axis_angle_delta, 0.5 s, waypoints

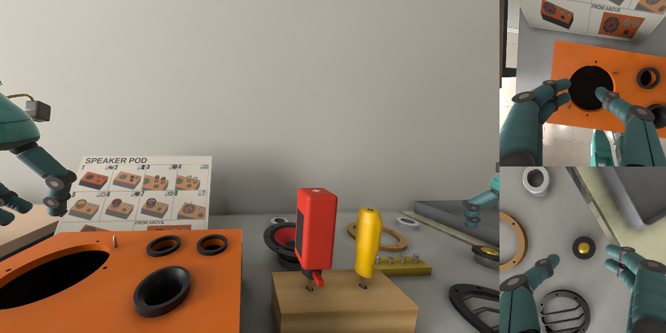R 606 -522 103, 29 -10 -95, -35 -94 -1, 66, tips 0 -42 146, 12 40 147, -12 40 147. L 388 325 205, 29 7 -95, 22 -97 0, 35, tips 0 27 146, 12 -25 147, -12 -25 147. Base. Camera 200 9 294, 98 9 -15, 10 -100 0

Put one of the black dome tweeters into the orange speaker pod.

right position: 1.0 -0.5 -6.3; rotation: 0.00 0.12 -0.99 0.5; gripper: 6.5; thumb: 0.0 0.0 0.0; index: 0.0 0.0 0.0; middle: 0.0 0.0 0.0
left position: 0.0 0.0 0.0; gripper: 3.4; thumb: 0.0 0.0 0.0; index: 0.0 -0.1 0.0; middle: 0.0 0.0 0.0
